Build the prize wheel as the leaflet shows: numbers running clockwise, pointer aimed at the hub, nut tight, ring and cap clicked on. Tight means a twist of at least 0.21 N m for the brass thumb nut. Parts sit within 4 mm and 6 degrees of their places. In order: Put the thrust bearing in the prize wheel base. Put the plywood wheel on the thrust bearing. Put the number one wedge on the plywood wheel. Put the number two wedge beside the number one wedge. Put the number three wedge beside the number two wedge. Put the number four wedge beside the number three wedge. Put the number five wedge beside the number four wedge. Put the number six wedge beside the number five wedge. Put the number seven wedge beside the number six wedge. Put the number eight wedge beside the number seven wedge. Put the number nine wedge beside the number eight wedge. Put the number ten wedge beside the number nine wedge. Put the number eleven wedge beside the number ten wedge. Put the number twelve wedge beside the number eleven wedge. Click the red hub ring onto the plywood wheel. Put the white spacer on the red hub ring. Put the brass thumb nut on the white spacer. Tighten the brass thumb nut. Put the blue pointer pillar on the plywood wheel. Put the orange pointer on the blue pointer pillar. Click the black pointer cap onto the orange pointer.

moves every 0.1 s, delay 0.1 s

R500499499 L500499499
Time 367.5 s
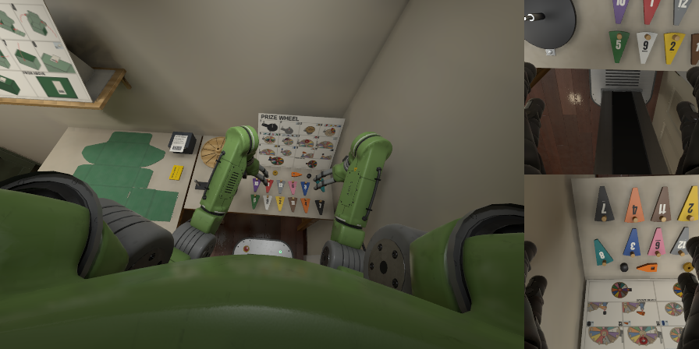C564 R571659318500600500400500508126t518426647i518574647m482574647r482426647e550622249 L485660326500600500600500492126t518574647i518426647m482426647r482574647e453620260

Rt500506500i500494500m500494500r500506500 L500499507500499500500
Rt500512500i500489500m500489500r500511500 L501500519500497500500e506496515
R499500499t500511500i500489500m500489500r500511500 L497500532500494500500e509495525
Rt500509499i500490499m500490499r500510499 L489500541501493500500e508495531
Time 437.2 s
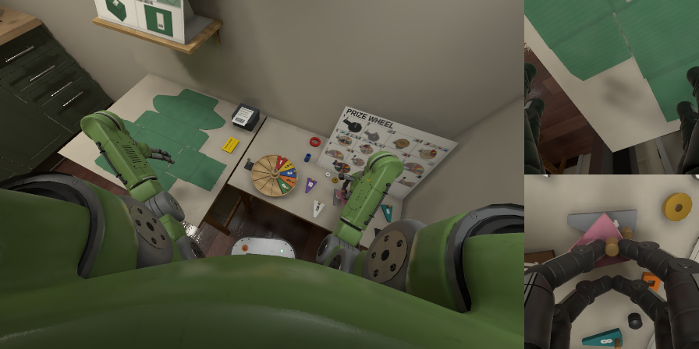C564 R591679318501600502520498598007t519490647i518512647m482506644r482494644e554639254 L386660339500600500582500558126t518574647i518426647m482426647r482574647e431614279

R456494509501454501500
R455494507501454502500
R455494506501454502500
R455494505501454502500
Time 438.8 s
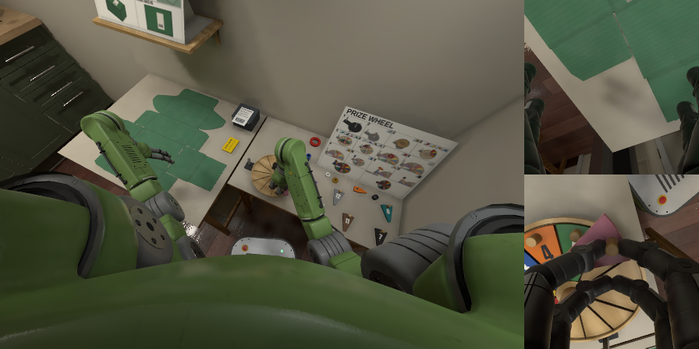C564 R515674320498600491441492420007t519490647i518512647m482506644r482494644e545630256 L386660339500600500582500558126t518574647i518426647m482426647r482574647e431614279

R492520497500480501500
R499511499
R501502499500498501500
hold
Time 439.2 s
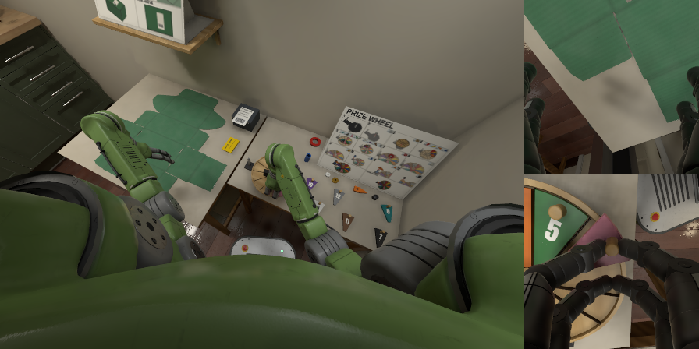C564 R513679319499600490457491410007t519490647i518512647m482506644r482494644e545632256 L386660339500600500582500558126t518574647i518426647m482426647r482574647e431614279

hold
R499502501501499500500
R498505502501498500500
R498506502501498500500
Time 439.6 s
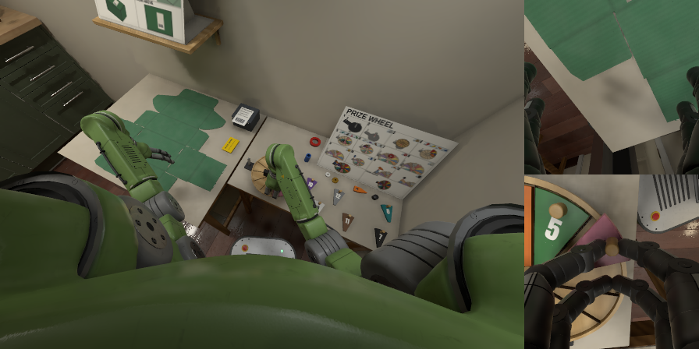C564 R512680320498600491458491410007t519490647i518512647m482506644r482494644e545632256 L386660339500600500582500558126t518574647i518426647m482426647r482574647e431614279

R500505502
R501504504501500500500
R501502506502500500500
R500502504503500500500
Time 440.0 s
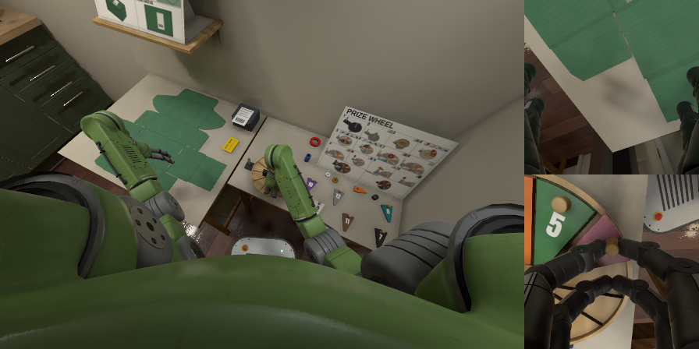C564 R512682322499600492459493409007t519490647i518512647m482506644r482494644e544633257 L386660339500600500582500558126t518574647i518426647m482426647r482574647e431614279

R500502501505500501500
R501503498506500501500
R501503497507500500500
R501502497
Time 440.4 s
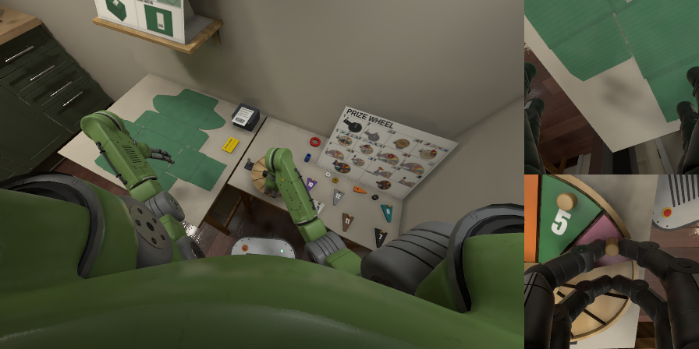C564 R512683322498600500459500409007t519490647i518512647m482506644r482494644e545634254 L386660339500600500582500558126t518574647i518426647m482426647r482574647e431614279

hold
hold
hold
R501500500t500505498i500493497m500497499r500503499
Rt500499500i500499500m500499500r500501500
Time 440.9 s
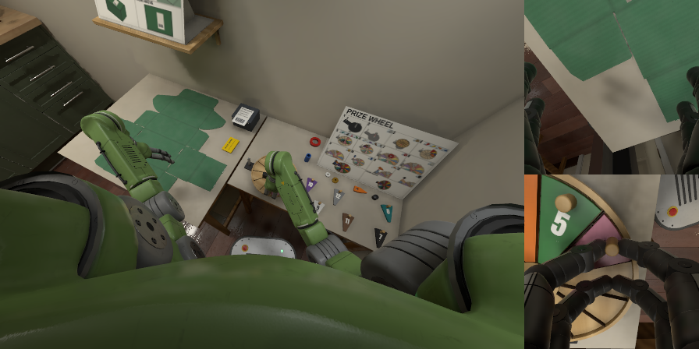C564 R512684322499600501459501409007t519490647i518512647m482506644r482494644e546635253 L386660339500600500582500558126t518574647i518426647m482426647r482574647e431614279

R501500499i500501500m500501500r500499500
Rt500499500i500501500m500502500r500498500
Rt500498500i500502500m500502500r500498500
Rt500497500i500503500m500503500r500497500
Rt500491500i500508500m500510501r500490501
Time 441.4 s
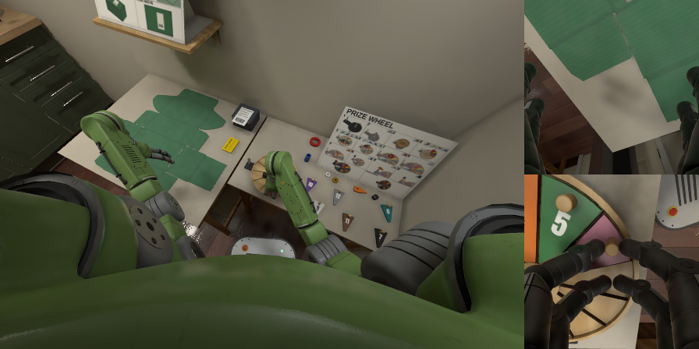C564 R512684322499600501459501409013t519486647i518515647m482509644r482491644e546635253 L386660339500600500582500558126t518574647i518426647m482426647r482574647e431614279

R502493499500501501500t500491499i500508499m500512501r500488501
R505481500500502501500m500510502r500490502
R518477503500504500500i500502500m500506501r500494501
R537483507500507499500m500503501r500497501
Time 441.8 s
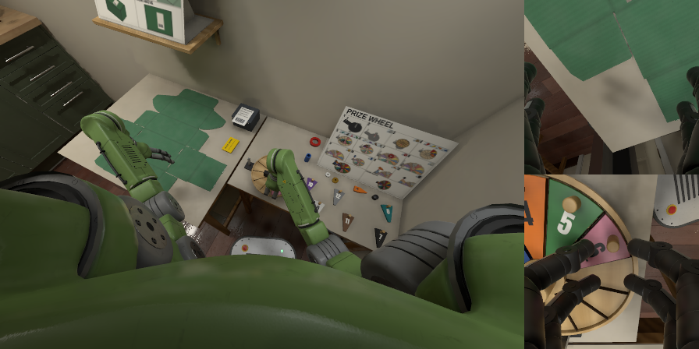C564 R515678323498600502456501410029t519477646i518523646m482521646r482480646e546633253 L386660339500600500582500558126t518574647i518426647m482426647r482574647e432614279

R550492508500510499500
R555497507500511500500r500499500
R555500505500511500500r500499500
R556502502500511499500
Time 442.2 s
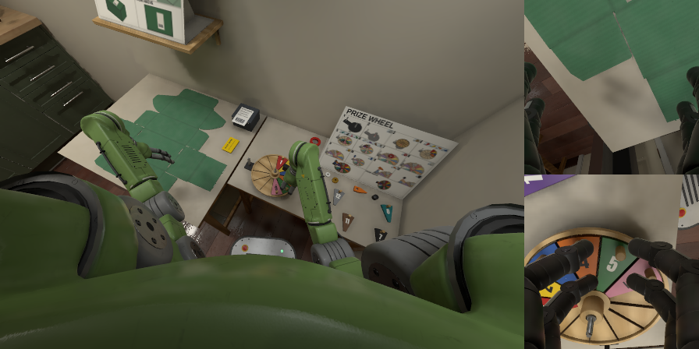C564 R536676326498600502443500418029t519477646i518522647m482522647r482478646e548633251 L386660339500600500582500558126t518574647i518426647m482426647r482574647e431614279

R555502499500510498500
R555502497500510499500
R555502494499511499500
R555503490499511499500
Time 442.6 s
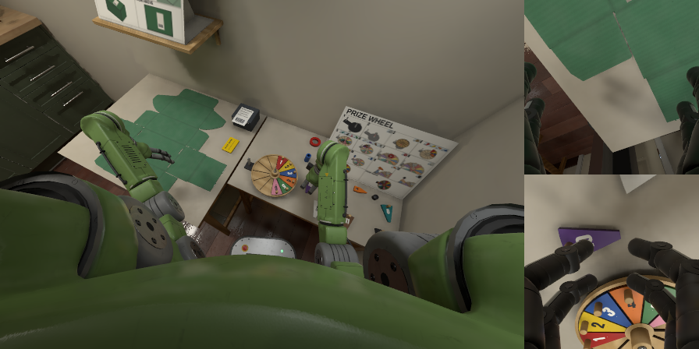C564 R558677325498600501432500427029t519477646i518522647m482522647r482478646e550632250 L386660339500600500582500558126t518574647i518426647m482426647r482574647e431614279

R555503487500511499500
R554503484500510499500
R552502480499510498500
R551502477499511498500
